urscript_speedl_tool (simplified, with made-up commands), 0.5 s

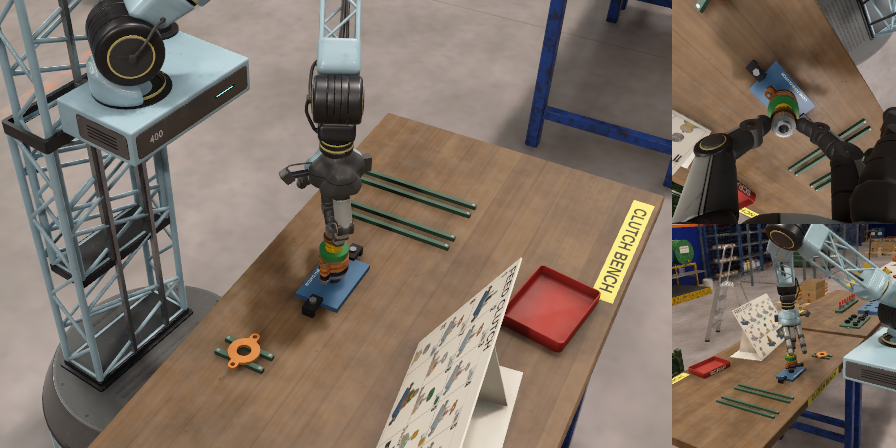R 13 1108 1302, -1 100 1, -27 -1 96, 31, tips 0 -29 176, 30 124 157, 0 26 178, -30 124 157. Base. Camera 1256, 1 65 76, 100 -1 0

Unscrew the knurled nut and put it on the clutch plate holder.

speedl(in_tool([0.002, -0.001, 0.000, 0.01, 0.02, -1.45]), a=5)
rq_move(233)
set_thumb([0.000, 0.021, -0.007])
set_index([0.000, -0.024, 0.019])
set_middle([0.000, -0.032, -0.012])
set_ring([0.000, -0.024, 0.019])
set_base([0.000, 0.000, 0.000])
